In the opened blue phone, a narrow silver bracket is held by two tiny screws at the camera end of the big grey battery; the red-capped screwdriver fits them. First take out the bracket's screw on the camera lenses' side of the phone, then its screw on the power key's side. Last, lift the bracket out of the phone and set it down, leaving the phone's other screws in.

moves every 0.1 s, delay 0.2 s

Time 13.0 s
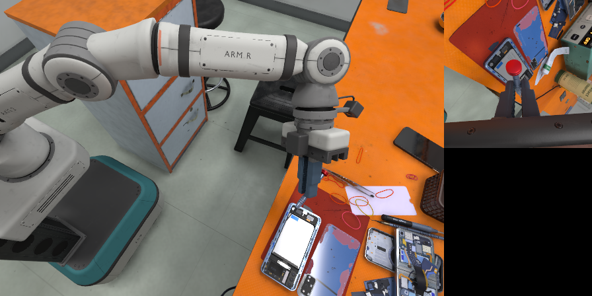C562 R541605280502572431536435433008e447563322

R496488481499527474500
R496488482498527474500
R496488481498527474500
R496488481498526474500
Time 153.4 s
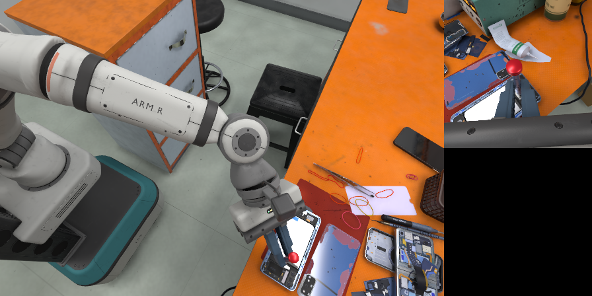C562 R529610253536565434412500452008e420549311

R500502499501480501500
R500502500501482500500
R500502500500484500500
R500502500499486501500
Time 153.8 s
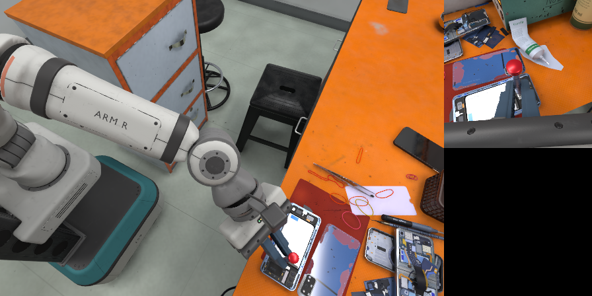C562 R529610252554565447429500429008e412544309

R500502500500487501500
R500502500500488501500
R500502500500489501500
R500502499500490501500
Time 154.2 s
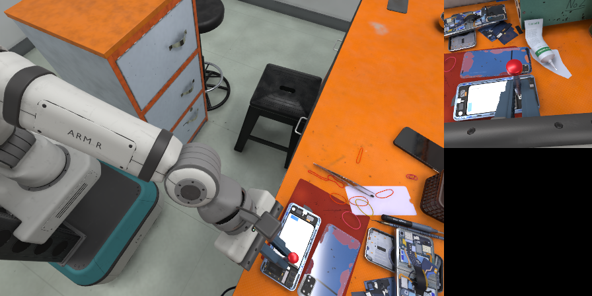C562 R529610252563565458445500417008e408542306

R500502499500490501500
R500502500500490501500
R500502500500490501500
R500503500500490501500
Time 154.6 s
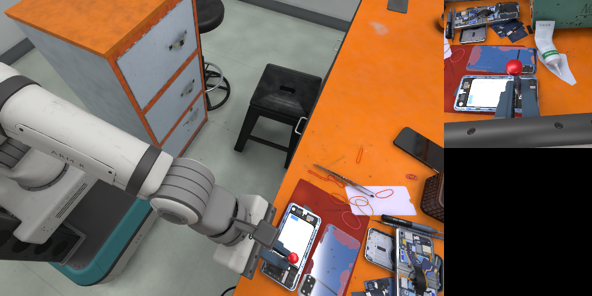C562 R529610252569565468457500409008e406541304

R500503499500490501500
R500503499500489501500
R500503500500489501500
R500503500500489501500
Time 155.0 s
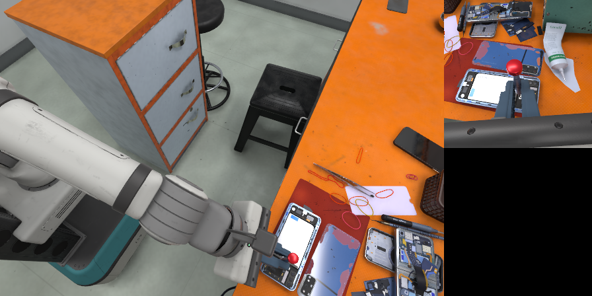C562 R529610253573565480473500404008e406541301

R500503500500488501500
R501503499500486501500
R501503499500485501500
R501502500500483500500
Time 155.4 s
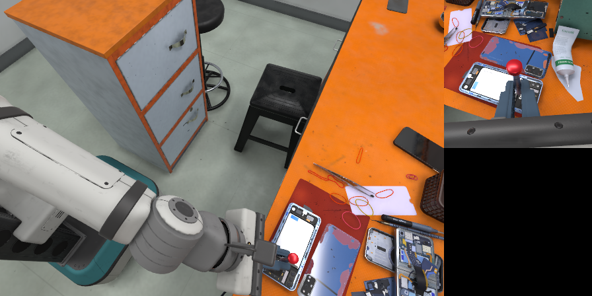C562 R529610252575565493490501401008e406543298

R500502500499481500500
R501503500499480500500
R501503499500480501500
R501503500500480501500
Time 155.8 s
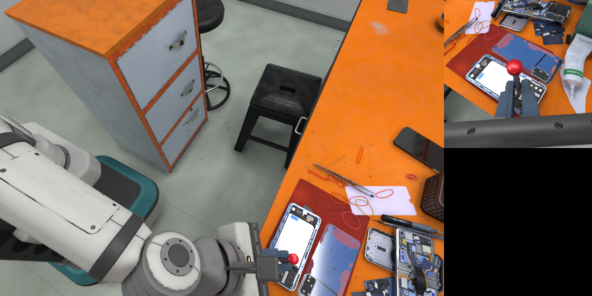C562 R529610252575565509512500401008e407545294

R501503500500481500500
R501503500500482500500
R501503500500483500500
R501503500499484500500
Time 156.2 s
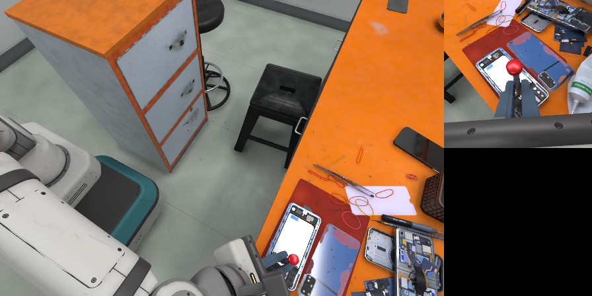C562 R529610252569565532542501409008e413553285

R501503501499485500500
R501503501500485500500
R501503500500485500500
R501503500500486501500
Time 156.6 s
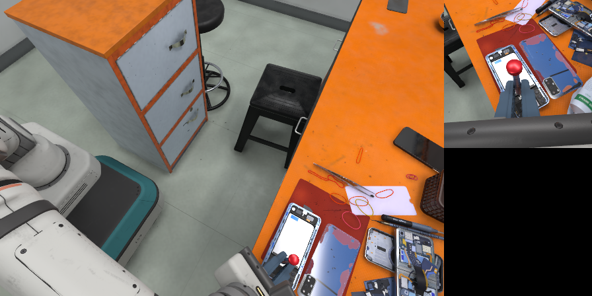C562 R529610253562565544558500419008e417558281

R501503501500488500500
R501503501500492500500
hold
hold
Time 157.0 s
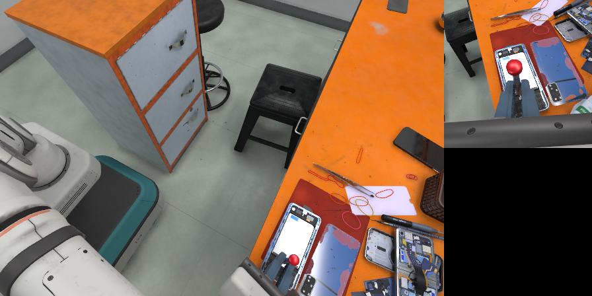C562 R529610253553565555572500431008e422567276

hold
R501500501
R501497501500502500500
R501495501500515500500
R501495500500529500500
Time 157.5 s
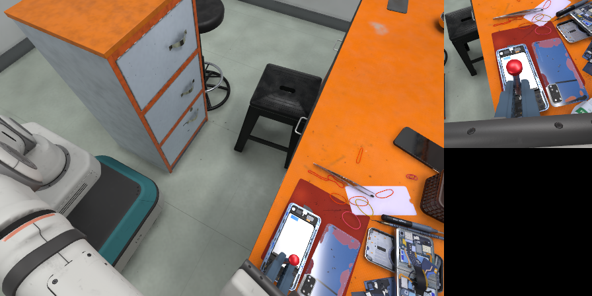C562 R529610253552565556573500432008e423569275

R499495500499540500500
R499498499499545500500
R498497500499542500500
R499499500499535500500
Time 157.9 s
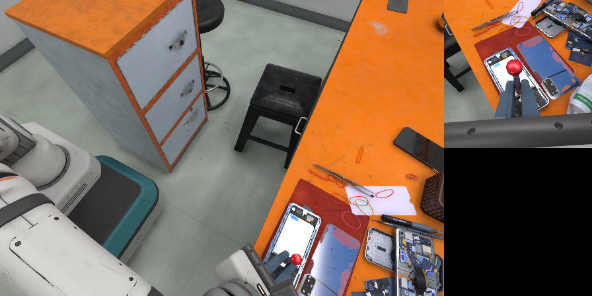C562 R529608252570565529537501407008e410549289

R500500499499531500500
R499499500499528500500
R500498500500523500500
R501499500500519500500
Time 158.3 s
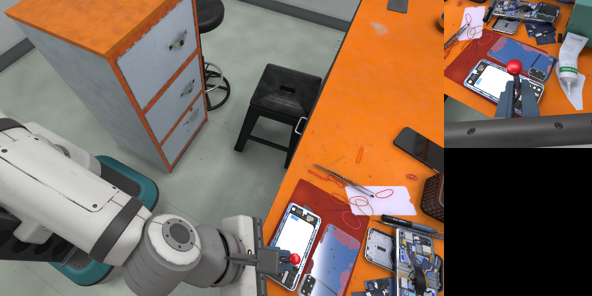C562 R529608252575565495493500400008e406543298

R501500500500518500500
R500499501500518499500
R500500500500518499500
R500500499500518500500
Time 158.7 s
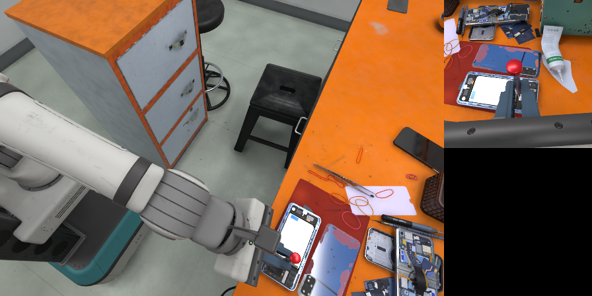C562 R529608253570566472464500407008e405541303

R500500499500522500500
R500500499500527500500
R500499499500530499500
R500501499500534499500
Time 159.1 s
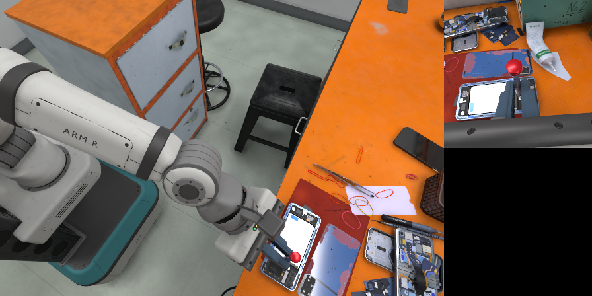C562 R529608253560566455440500420008e408542307

R500501499500540500500
R501503499499544500500
R500503499499542500500
R499503500499535500500
